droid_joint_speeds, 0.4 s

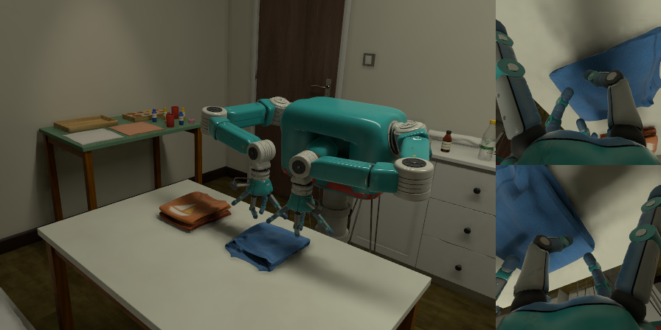R joints 88 32 -80 99 88 -82 -109, 420 -46 73, 0 0 -100, -97 -24 0, 26, tips 0 -19 123, 96 0 109, 0 20 123, -96 0 109. L joints 79 43 -72 107 -95 88 104, 421 118 74, 0 0 -100, 92 40 0, 25, tips 0 19 123, 96 0 108, 0 -19 123, -96 0 108. Torso joints 375. Base. Camera 1328 719 655, -70 -63 -33, -68 73 3

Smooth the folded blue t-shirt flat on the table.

[0.01, -0.06, 0.01, -0.20, 0.02, -0.02, -0.13, 0.66, 0.000, -0.028, 0.000, 0.000, 0.000, 0.000, 0.000, 0.026, 0.000, 0.000, 0.000, 0.000, 0.01, -0.04, 0.01, -0.19, 0.02, 0.00, -0.14, 0.68, 0.000, 0.019, 0.000, 0.000, 0.000, 0.000, 0.000, -0.018, -0.001, 0.000, 0.000, 0.000, 0.000, 0.000, 0.000, 0.000]
